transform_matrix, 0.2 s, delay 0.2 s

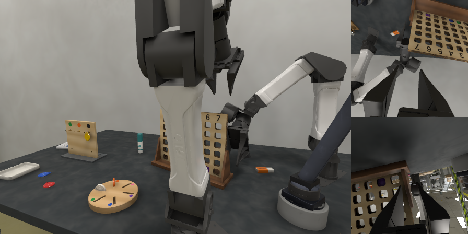R 216 10 59, -39 78 -49, -90 -43 3, 36. L 205 83 306, 26 -57 -78, 91 41 1, 48. Camera -186 465 317, 86 -49 -17, -49 -87 0
right matrix: 0.189 -0.902 -0.387 0.216 -0.453 -0.430 0.781 0.010 -0.871 0.028 -0.490 0.059; gripper: 0.036
left matrix: -0.311 0.913 0.264 0.205 0.711 0.408 -0.572 0.083 -0.630 0.009 -0.776 0.306; gripper: 0.048

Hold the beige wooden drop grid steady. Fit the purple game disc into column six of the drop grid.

right matrix: 0.212 -0.908 -0.360 0.241 -0.428 -0.418 0.801 -0.018 -0.878 -0.015 -0.478 0.088
left matrix: -0.313 0.912 0.265 0.205 0.711 0.411 -0.571 0.083 -0.630 0.010 -0.777 0.306
